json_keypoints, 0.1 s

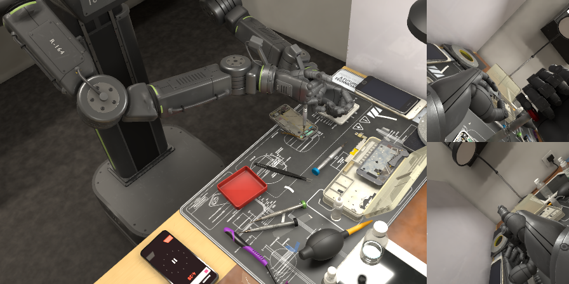R 562 191 163, 40 92 -1, 92 -40 -2, 0, tips 46 84 65, 19 39 47, 4 38 45, -11 35 39, -24 38 55. L 592 162 86, 56 -83 1, -83 -56 0, 12, tips 14 -22 90, 14 -57 92, 6 -37 62, -9 -34 56, -18 -33 50. Base. Camera 937 -415 763, -53 39 -75, 69 72 -11
{"right": {"points": [514.0, 81.3, 164.6, 553.1, 195.2, 163.3, 571.4, 187.1, 163.0], "thumb": [45.6, 84.3, 65.2], "index": [19.3, 39.1, 47.3], "middle": [4.0, 37.6, 44.8], "ring": [-10.9, 35.3, 39.2], "little": [-23.9, 38.4, 54.9]}, "left": {"points": [525.3, 261.3, 85.8, 578.5, 152.6, 86.5, 605.4, 170.6, 86.5], "thumb": [14.0, -21.9, 90.3], "index": [14.2, -56.9, 91.8], "middle": [5.6, -36.9, 61.9], "ring": [-8.5, -34.0, 55.6], "little": [-17.7, -33.0, 50.3]}, "base": [0.0, 0.0, 0.000]}

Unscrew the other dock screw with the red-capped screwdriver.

{"right": {"points": [514.1, 81.6, 164.0, 553.2, 195.5, 163.1, 571.5, 187.4, 162.7], "thumb": [45.7, 84.3, 65.2], "index": [19.9, 41.1, 47.2], "middle": [4.0, 39.7, 44.4], "ring": [-11.0, 36.6, 38.6], "little": [-24.2, 39.4, 54.7]}, "left": {"points": [527.0, 280.1, 85.8, 559.4, 163.4, 86.6, 589.3, 176.2, 86.6], "thumb": [13.9, -21.9, 90.2], "index": [14.1, -56.2, 91.6], "middle": [5.6, -37.0, 61.4], "ring": [-8.6, -34.0, 55.6], "little": [-17.4, -33.0, 50.5]}, "base": [0.1, 0.0, 0.000]}
